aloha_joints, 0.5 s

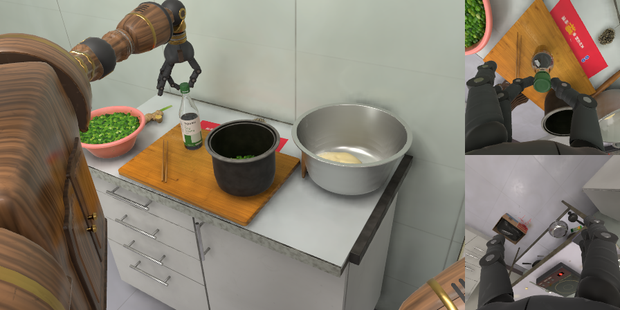R joints 53 0 61 0 -114 -90, 698 -239 274, 0 0 -100, 0 100 0, 126, tips 0 -75 145, 23 74 147, 0 74 147, -23 74 147. L joints 24 71 40 60 -92 134, 358 845 260, 0 1 -100, 100 2 0, 24, tips 0 22 144, 23 -79 145, 0 -20 145, -23 -80 145. Torso joints 916. Camera 287 -490 915, 12 80 -58, 97 -21 -8
[0.420, 1.245, 0.690, 1.042, -1.600, 2.338, 0.19, 0.000, 0.022, 0.144, 0.023, -0.079, 0.145, 0.000, -0.020, 0.145, -0.023, -0.080, 0.145, 0.921, 0.000, 1.072, 0.000, -1.994, -1.571, 1.00, 0.000, -0.075, 0.145, 0.023, 0.074, 0.147, 0.000, 0.074, 0.147, -0.023, 0.074, 0.147, 0.916]

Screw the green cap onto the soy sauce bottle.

[0.434, 1.228, 0.670, 1.023, -1.588, 1.625, 0.07, 0.000, 0.001, 0.135, 0.023, -0.079, 0.145, 0.000, 0.014, 0.129, -0.023, -0.080, 0.145, 0.925, -0.004, 1.068, -0.005, -1.993, -1.569, 1.00, 0.000, -0.075, 0.145, 0.023, 0.074, 0.147, 0.000, 0.074, 0.147, -0.023, 0.074, 0.147, 0.915]
